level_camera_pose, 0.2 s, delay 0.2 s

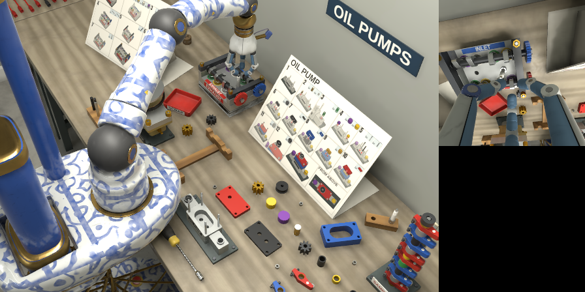R 81 1075 1304, 0 100 0, -9 0 -100, 24, tips 0 -20 147, 17 10 147, -17 10 146. Base. Camera 1236, 0 74 67, 100 -1 0
R520769576500600500491500400024t500500500i500500500m500500500 B500500500

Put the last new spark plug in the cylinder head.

R526761556500600500561500420024
